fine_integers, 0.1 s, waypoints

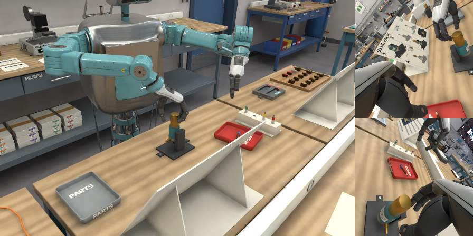R 569 -77 146, -1 0 -100, 52 85 -1, 40, tips 15 19 124, 23 74 125, 6 74 125. L 610 176 208, 0 0 -100, -71 71 0, 20, tips 15 -22 124, 15 -72 126, 7 -43 74. Base. Camera 1331 -609 660, -71 52 -48, 57 82 3
56868,-7658,14644,-8504,-30196,83,3976,1491,1919,12406,2347,7390,12528,595,7400,12548,60953,17564,20819,-12042,29013,43,2013,1484,-2232,12417,1480,-7150,12573,669,-4341,7357,0,0,0

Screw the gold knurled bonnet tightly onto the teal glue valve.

55429,-5341,13773,-8431,-30225,-42,3927,1495,1916,12405,2369,7362,12535,593,7399,12552,60899,17446,20827,-12040,29092,15,1973,1473,-2236,12419,1475,-7129,12569,665,-4348,7355,1,-12,-2
